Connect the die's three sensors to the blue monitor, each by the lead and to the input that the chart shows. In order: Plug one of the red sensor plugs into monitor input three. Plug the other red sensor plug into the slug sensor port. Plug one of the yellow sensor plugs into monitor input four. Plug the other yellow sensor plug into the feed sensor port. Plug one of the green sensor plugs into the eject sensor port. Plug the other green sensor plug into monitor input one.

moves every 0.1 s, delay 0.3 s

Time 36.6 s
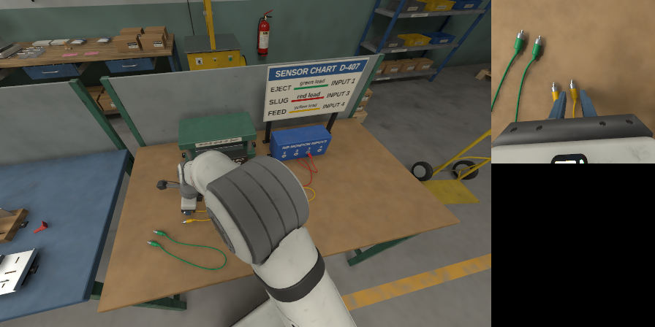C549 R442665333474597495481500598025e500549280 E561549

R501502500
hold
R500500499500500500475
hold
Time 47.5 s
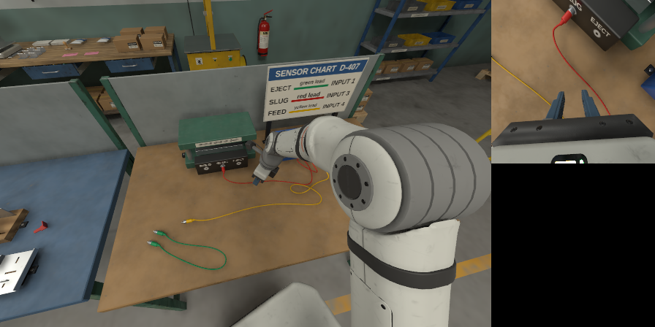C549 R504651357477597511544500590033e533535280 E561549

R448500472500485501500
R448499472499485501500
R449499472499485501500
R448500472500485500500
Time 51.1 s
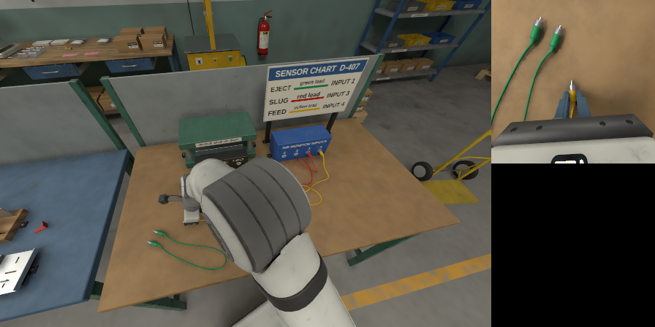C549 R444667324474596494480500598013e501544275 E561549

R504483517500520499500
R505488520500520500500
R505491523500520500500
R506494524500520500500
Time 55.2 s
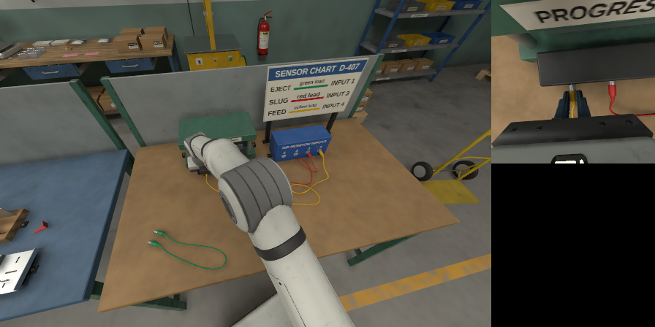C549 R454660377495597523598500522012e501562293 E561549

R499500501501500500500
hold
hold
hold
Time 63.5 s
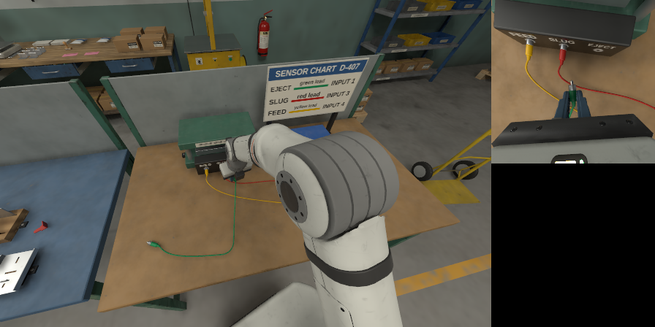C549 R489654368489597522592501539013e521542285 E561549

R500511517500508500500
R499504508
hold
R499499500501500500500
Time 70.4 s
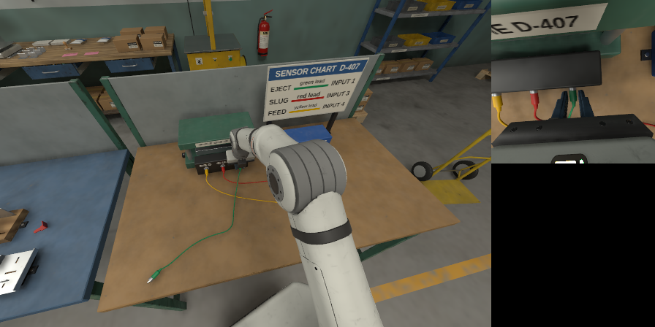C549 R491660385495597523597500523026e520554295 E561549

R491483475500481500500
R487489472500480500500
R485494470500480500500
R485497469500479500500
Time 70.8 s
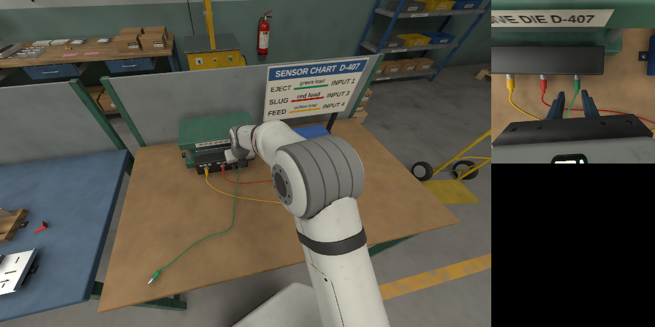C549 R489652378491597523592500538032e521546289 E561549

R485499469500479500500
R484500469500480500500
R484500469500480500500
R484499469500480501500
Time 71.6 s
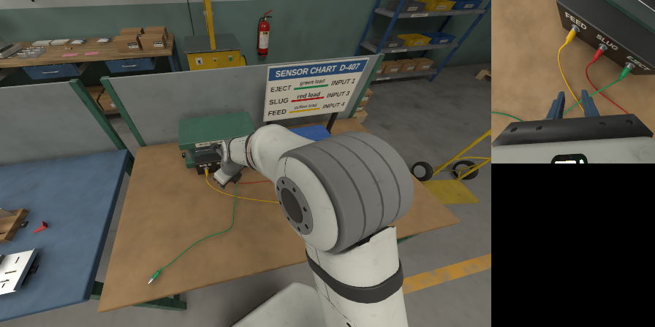C549 R477650353479597515557500582032e519536277 E561549

R485500468499480500500
R485500468499480500500
R484499468500480500500
R485500469500480500500
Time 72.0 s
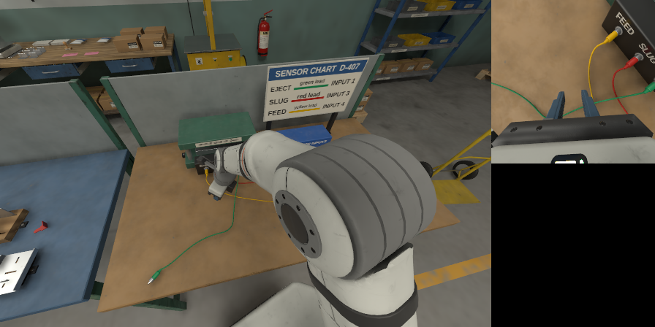C549 R471651340476597508532500595032e518533272 E561549

R485499469500480501500
R486500469500479501500
R486500468500479500500
R486500468500480500500
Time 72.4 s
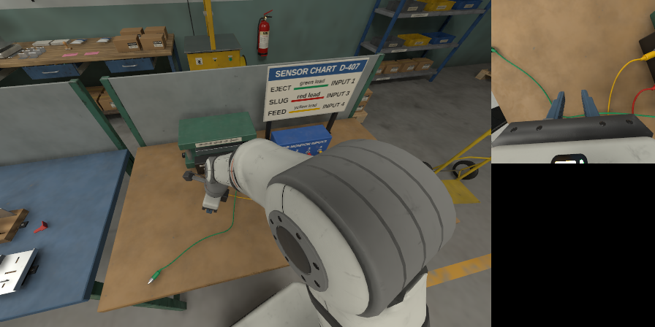C549 R465650327475597501504500600032e516531268 E561549

R485499469500480500500
R486499468499480500500
R486501468499480500500
R486502469500480501500
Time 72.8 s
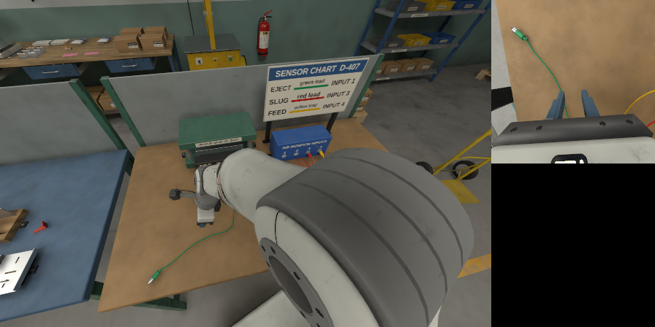C549 R459650314475597494475500597032e514529263 E561549

R486505470500480501500
R487509470500480500500
R489515474500479500500
R492519481500479500500
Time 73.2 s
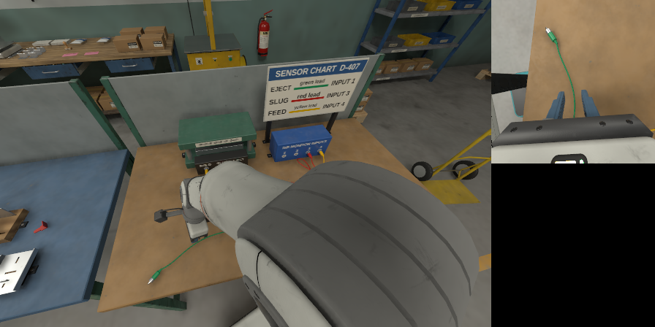C549 R453651302477597487449500586032e510529260 E561549

R496516489499485500500
R498509495499493500500
hold
R500500500
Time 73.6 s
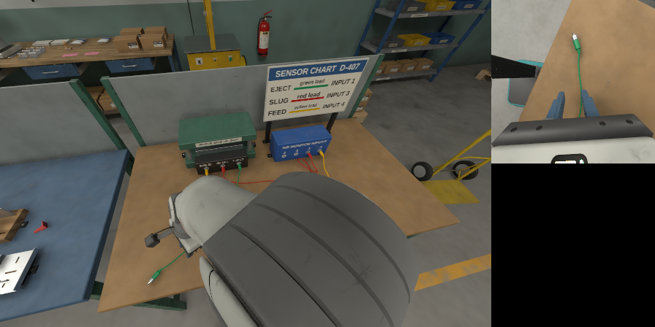C549 R450658294482597481428500570032e505532260 E561549

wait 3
B499500500
B493500500
B483500500
B472500500
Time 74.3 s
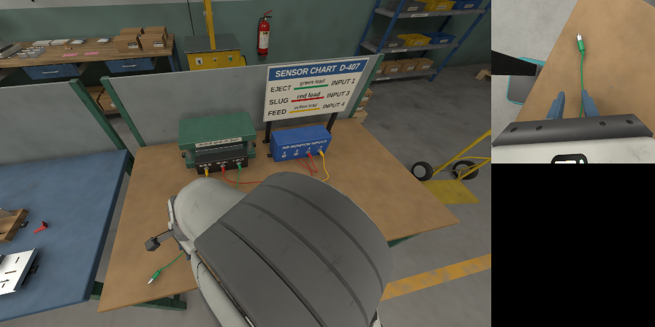C549 R450658293482596481427500569032e504532261 E561549

B463500500
B458500500
B458500499
B462500499
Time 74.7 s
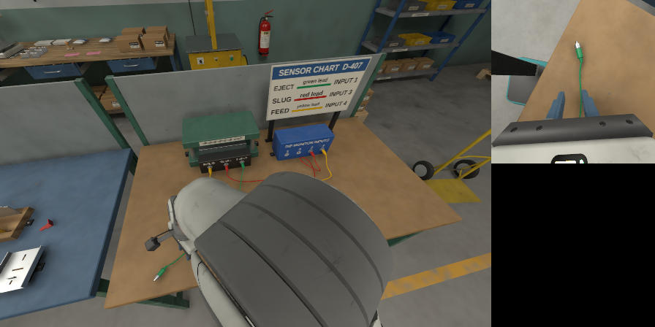C549 R450658293482596481427500569032e502532260 E561549

B470500499
B480500499
hold
hold
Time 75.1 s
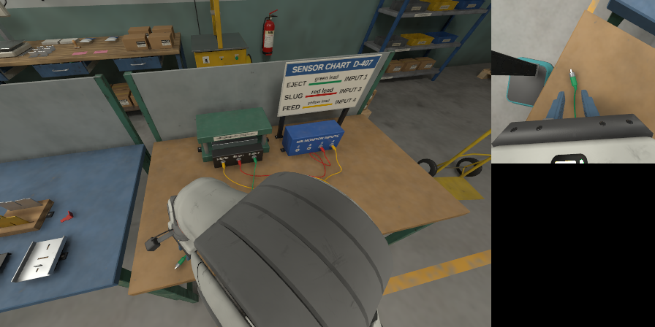C549 R450658293482596481427500569032e504532260 E561549

hold
R499505498500495500493 B500500500
R498512496500490500500
R499519496500488500500
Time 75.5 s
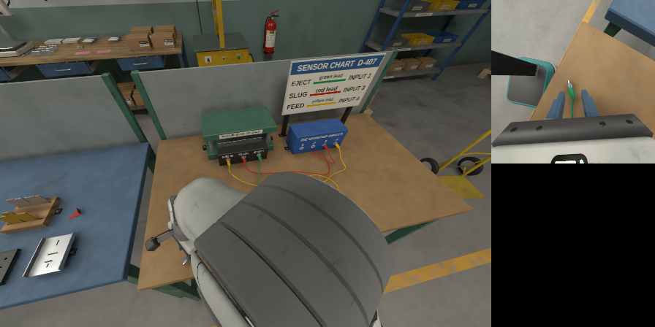C549 R450658293482596481427500569032e504532261 E561549

R499522497501490500500
R500520497501494500500
R500514499
R500507500
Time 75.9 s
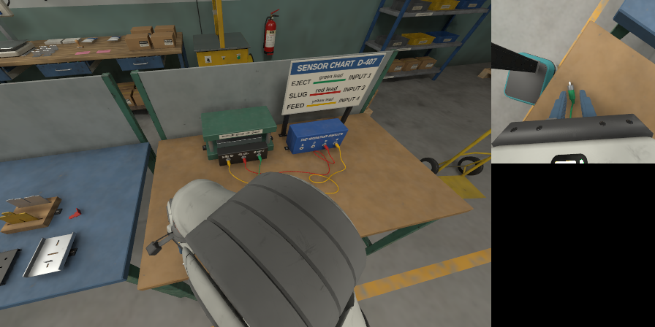C549 R449664292485596479419500559025e500536263 E561549

R500502500
hold
R500502500500500500475
hold
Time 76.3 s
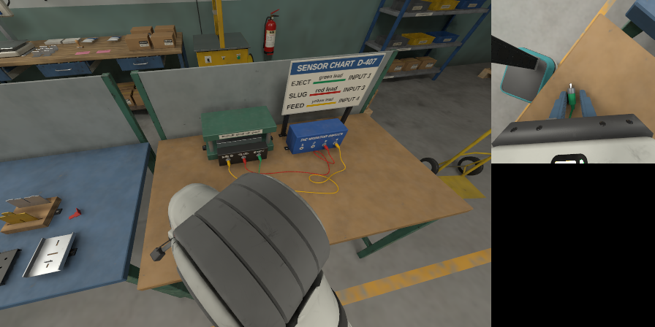C549 R449668292485597479417500556025e499538265 E561549

hold
hold
hold
hold
hold
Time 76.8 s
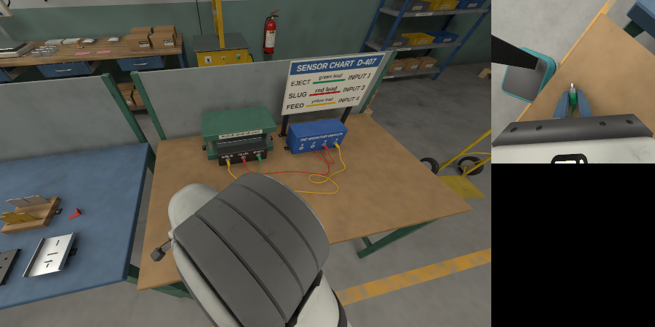C549 R449668292486597478417500556014e498538265 E561549

hold
R500492502500504501500
R503483505500509501500
R516477514500514500500
R529479524500517500500
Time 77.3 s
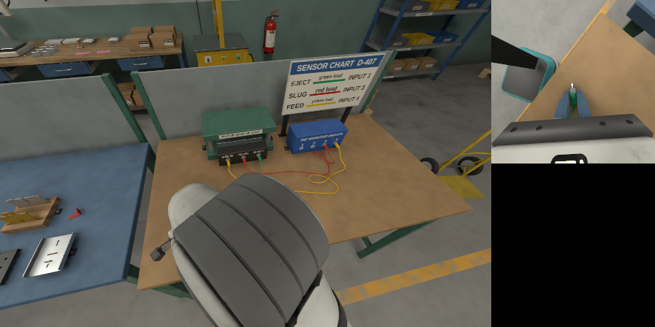C549 R449668292485597479418500558013e499537264 E561549

R537486532500520500500
R540493534500520499500
R541496534500520499500
R541497535500520499500
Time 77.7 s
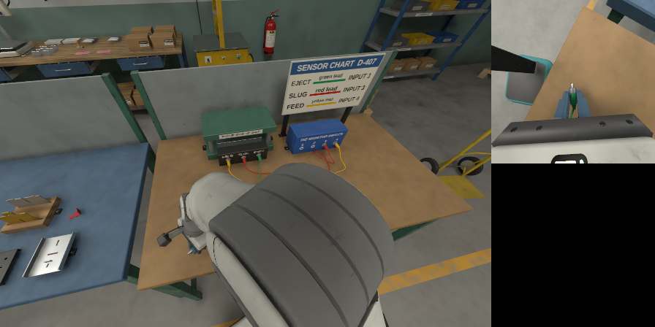C549 R459660300480596483433500575013e509532264 E561549

R541497535500521499500
R541497535500520499500
R541497535500520499500
R542498535500520499500
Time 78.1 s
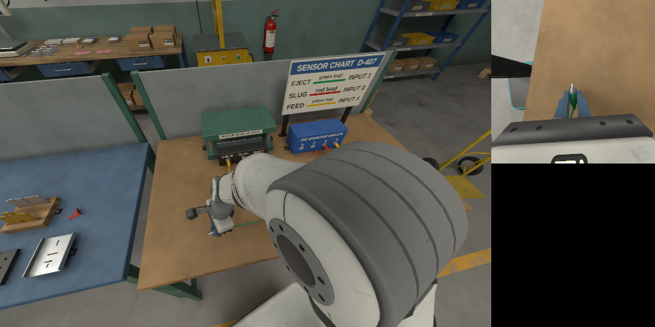C549 R475658314477597488457501590013e518530268 E561549

R541498535501520499500
R541498535501520500500
R541497535500520500500
R542498535500520500500
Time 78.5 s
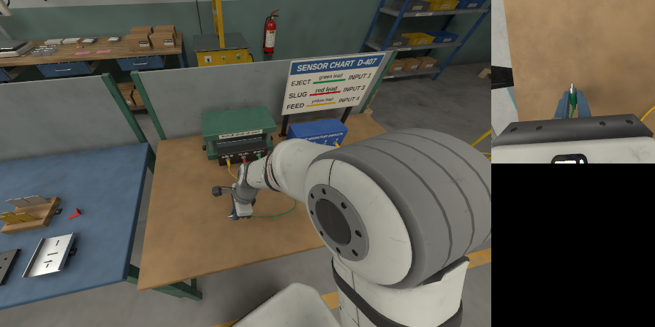C549 R492657328475597495484501599013e527531273 E561549

R541497535500520499500
R541497535500520499500
R541497535500520499500
R542498535500520499500
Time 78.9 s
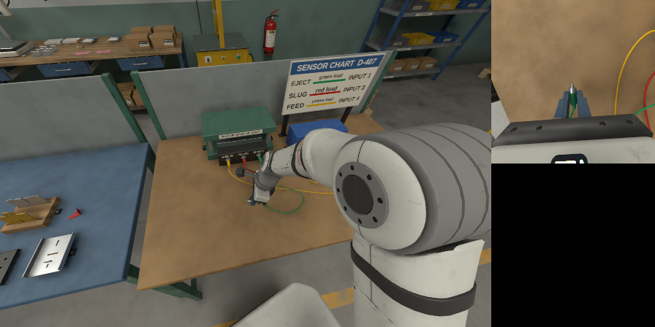C549 R508656342475597502512501599013e535532277 E561549

R542497535500520499500
R542497534500521500500
R542497535500521500500
R542498534500520499500
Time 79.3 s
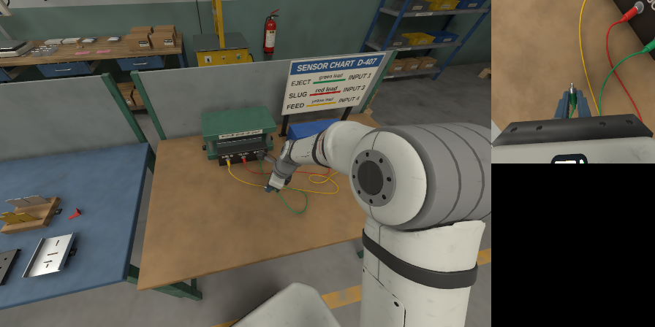C549 R525655357477597508539501592013e542536283 E561549

R541497535500520499500
R541497534501520499500
R542497534501520500500
R543498534500520500500
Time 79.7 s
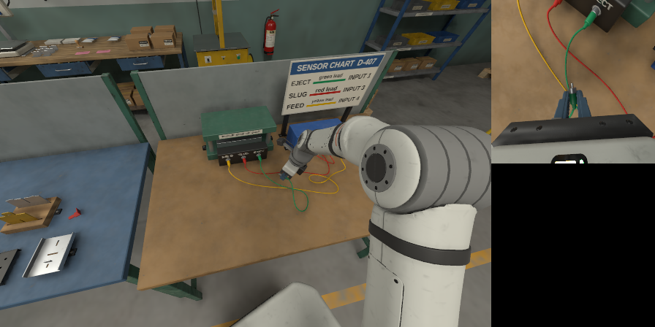C549 R541655371481597514564501577013e549541288 E561549

R542498535500520500500
R540500536500520499500
R533507538500520499500
R525514539500520500500
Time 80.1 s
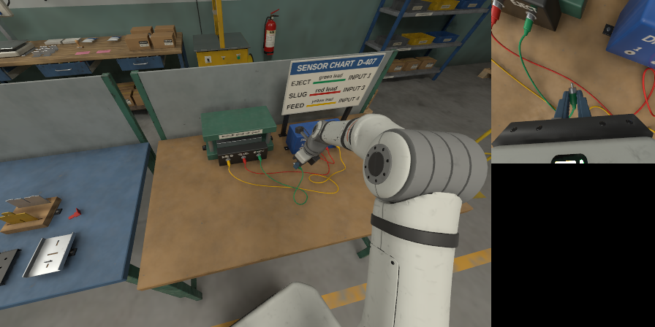C549 R558654385486597519583501556013e556548294 E561549

R514519536500519500500
R505518529501517499500
R499512518501511499500
R498505509
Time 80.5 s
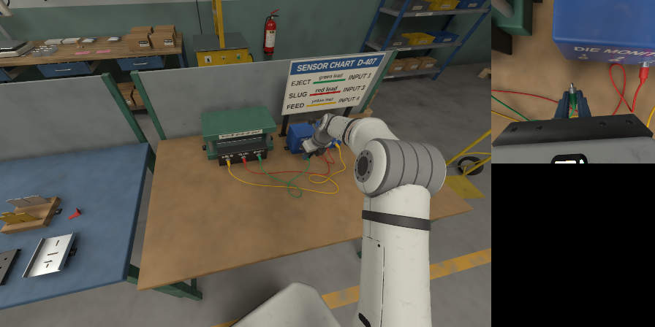C549 R569658400492597521595501531013e560562304 E561549

hold
hold
hold
hold
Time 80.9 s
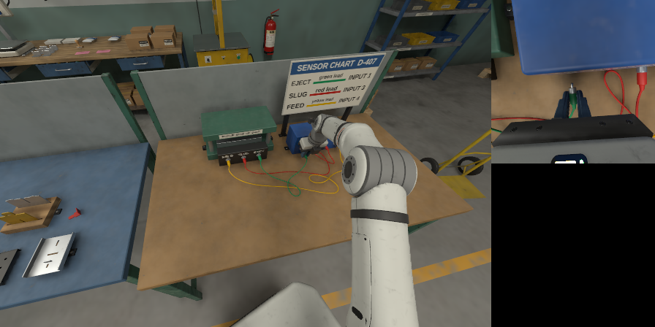C549 R569662405495597523598500522013e560567307 E561549

hold
R500499501
R500499503
R499498505
R499498505
R499499505
R499499505
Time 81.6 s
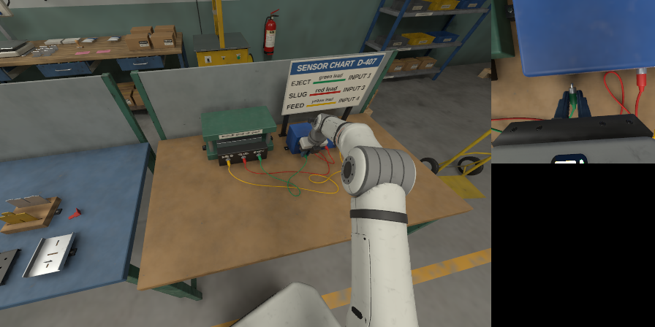C549 R569661406495597523598500522013e560568307 E561549

R499499505
R499499506501499500500
R499499506
R499500506
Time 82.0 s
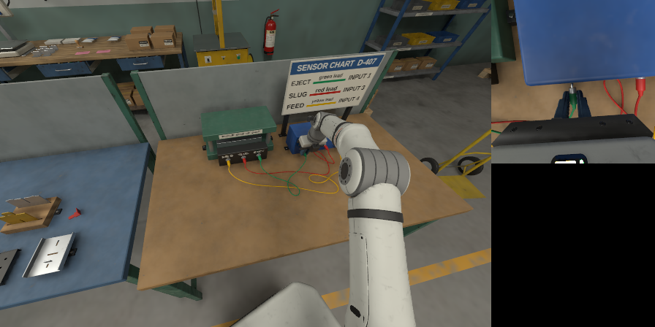C549 R569661408495597523598500522013e559570308 E561549

R498500506
R497500506
R497500507
R496500509
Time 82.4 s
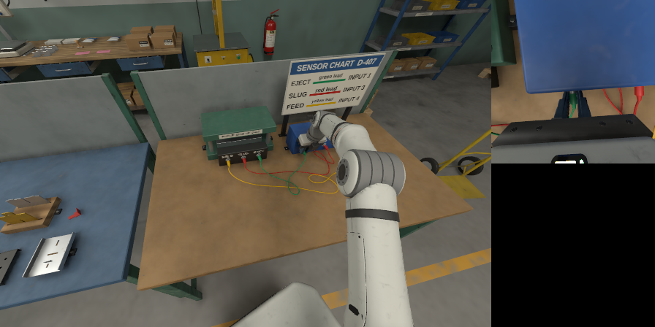C549 R568661410495597523597500523013e559573310 E561549

R496500510
R496500512
R496500510
R499500501501500500500
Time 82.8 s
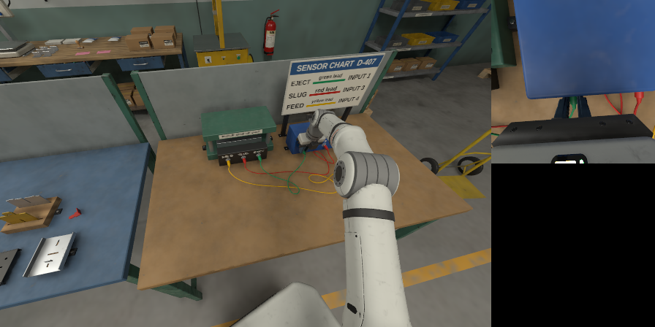C549 R568661412495597522597500523013e559576311 E561549

hold
hold
hold
hold
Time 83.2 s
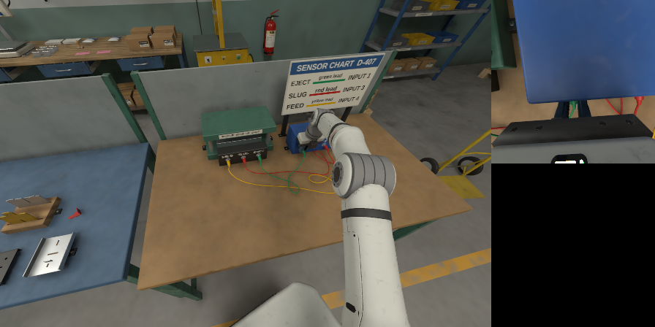C549 R568661412495597522598500522013e559575311 E561549

hold
R499500499501500501500
R499500498
R499500497
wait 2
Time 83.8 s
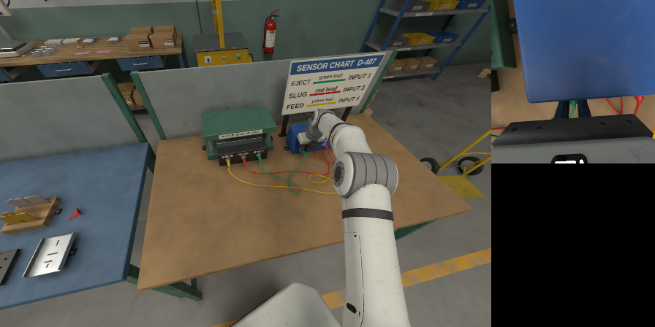C549 R568661412495597523598500522013e559574310 E561549

R500499499500500500500
hold
hold
hold
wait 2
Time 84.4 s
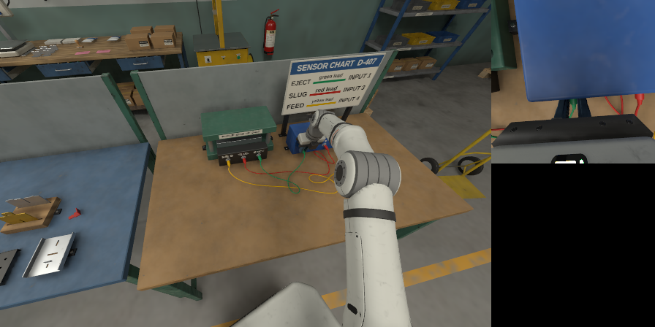C549 R568661412495597524598500522013e559574310 E561549

hold
hold
R500499500500500500510
R500499500500500500506
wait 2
R500500499500500500531
R500495497
R501487494499499500500
R503474488
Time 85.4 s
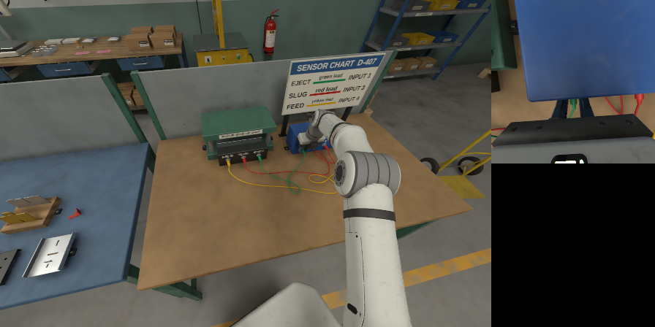C549 R568660412495597524598500522019e559574310 E561549

R505465480
R507460471
R508462463
R509466460
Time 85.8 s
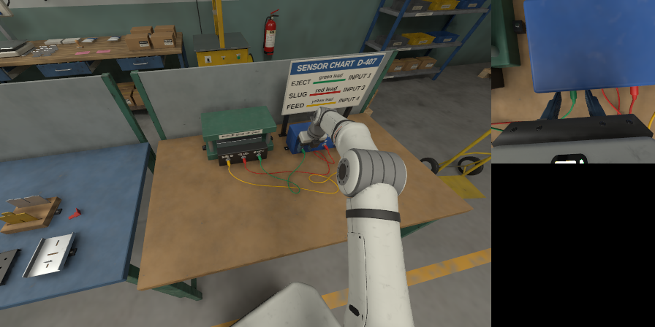C549 R569654408495597523597500523052e559566306 E561549

R509470459
R508476465
R505483475
R503491486
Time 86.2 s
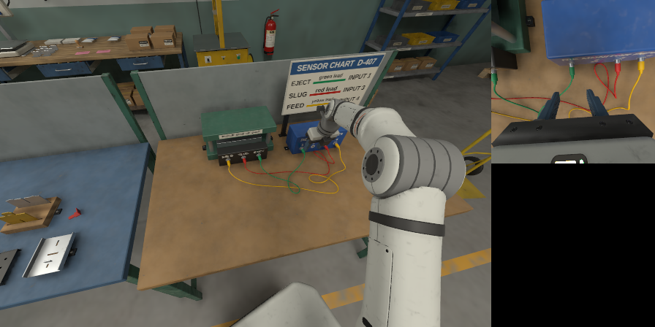C549 R572639394495597523597500523052e560547293 E561549

hold
hold
R500500500
hold
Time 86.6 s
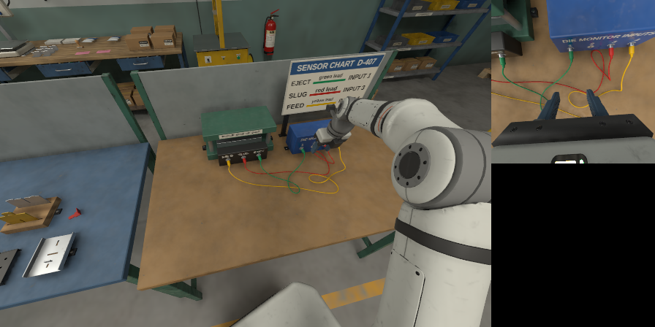C549 R574633385494597523597500523052e560541287 E561549

hold
hold
hold
hold
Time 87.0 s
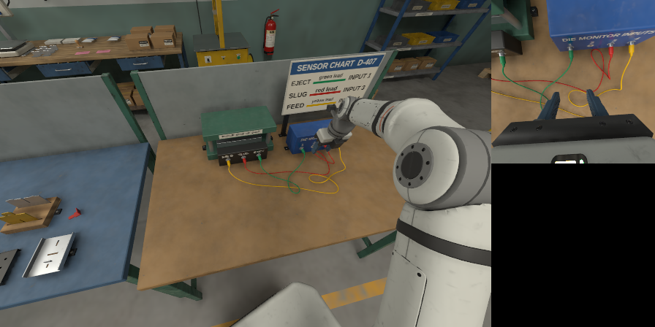C549 R574633385494597523597500523052e560541287 E561549

hold
hold
hold
hold
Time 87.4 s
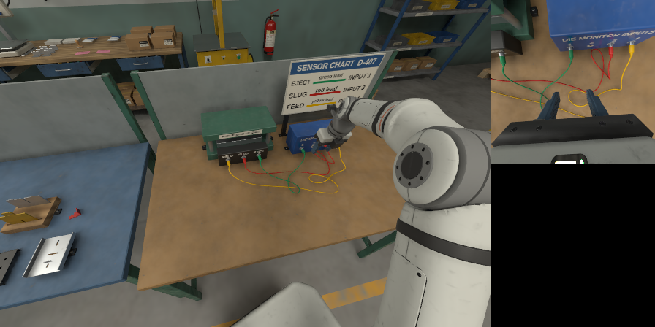C549 R574633385494597523597500523052e560541287 E561549

hold
hold
hold
hold
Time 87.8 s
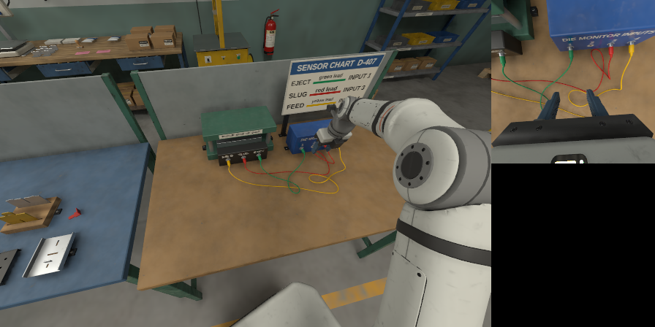C549 R574633385494597523597500523052e560541287 E561549

done
